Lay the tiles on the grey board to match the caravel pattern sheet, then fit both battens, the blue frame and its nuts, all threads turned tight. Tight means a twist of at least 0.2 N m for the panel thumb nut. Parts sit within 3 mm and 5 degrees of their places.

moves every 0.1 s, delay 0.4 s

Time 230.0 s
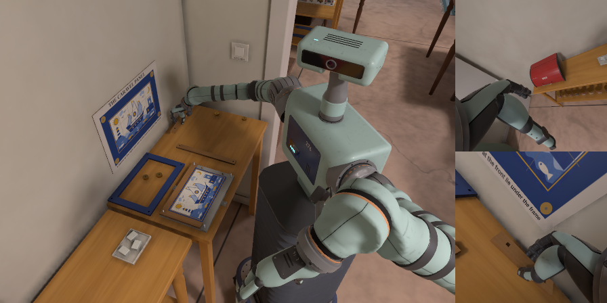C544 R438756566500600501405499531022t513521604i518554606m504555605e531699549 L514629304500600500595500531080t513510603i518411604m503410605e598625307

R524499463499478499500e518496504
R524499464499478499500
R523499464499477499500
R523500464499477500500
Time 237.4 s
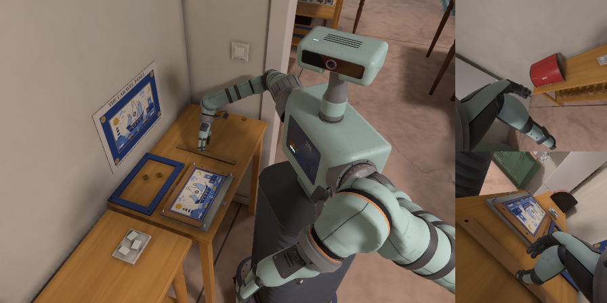C544 R473759525501600500462500408036t513515605i518564605m504564605e546691556 L514629304500600500595500531080t513510603i518411604m503410605e598625307

R500505499500500501500
R500512499
R501515499500500501500
R501514499
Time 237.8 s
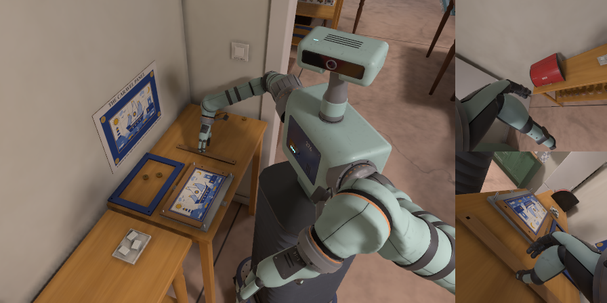C544 R473761525501600500462501408036t513515605i518564605m504564605e546692555 L514629304500600500595500531080t513510603i518411604m503410605e598625307

R500511500
R500507500
R500503500
hold
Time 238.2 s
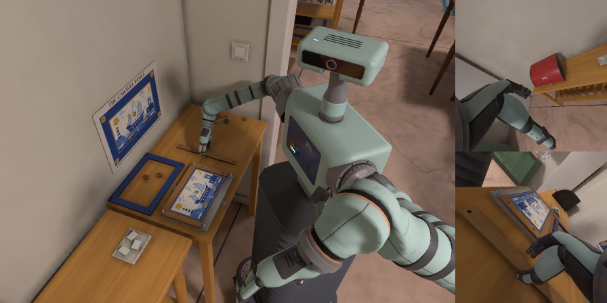C544 R473767524500600500462500408036t513515605i518564605m504564605e546696553 L514629304500600500595500531080t513510603i518411604m503410605e598625307

hold
Rt500505500i500495500m500495500
hold
Rt500505500i500494500m500495500
Rt500505500i500494500m500495500
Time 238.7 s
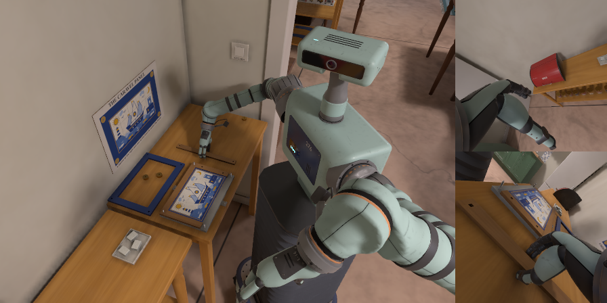C544 R473770524499600500462500408036t513515605i518563605m504564605e546699552 L515629304500600500595500531080t513510603i518411604m503410605e598625307

Ri500494500m500495500
Rt500505500i500494500m500495500
Rt500502499i500497499m500499499
Rt500506498i500496498m500499499
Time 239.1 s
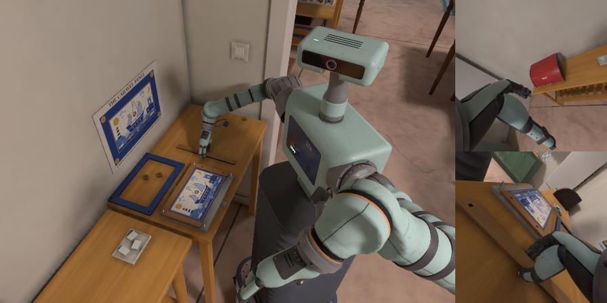C544 R473770524499600500462500408026t513520605i518559606m504558605e546699552 L514629304500600500595500531080t513510603i518411604m503410605e598625307

R501493500t500507498
R501480500i500496499m500498499
R501470498500499500500m500497499
R502467495500497500500
R504472488500492500500
